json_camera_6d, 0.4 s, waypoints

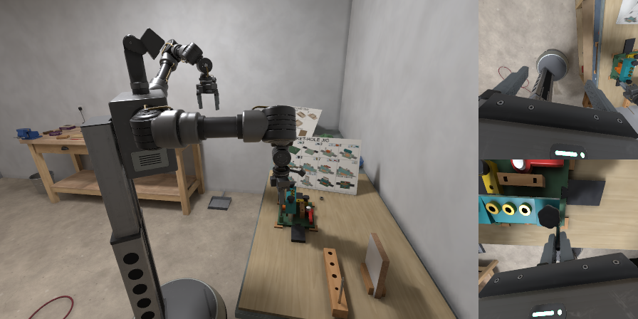R 181 175 1017, 7 92 39, 5 38 -92, 9. L -164 -282 1266, 6 93 37, 81 18 -56, 110. Base. Camera 691, -5 -93 -37
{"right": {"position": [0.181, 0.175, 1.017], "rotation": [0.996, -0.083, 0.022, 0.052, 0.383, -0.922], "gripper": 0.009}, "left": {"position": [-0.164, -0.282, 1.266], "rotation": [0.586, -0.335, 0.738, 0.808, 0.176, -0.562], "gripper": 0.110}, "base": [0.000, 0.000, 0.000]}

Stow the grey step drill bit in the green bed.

{"right": {"position": [0.181, 0.176, 1.018], "rotation": [0.996, -0.090, 0.019, 0.052, 0.386, -0.921], "gripper": 0.024}, "left": {"position": [-0.164, -0.282, 1.266], "rotation": [0.586, -0.335, 0.738, 0.808, 0.176, -0.562], "gripper": 0.110}, "base": [0.000, 0.000, 0.000]}
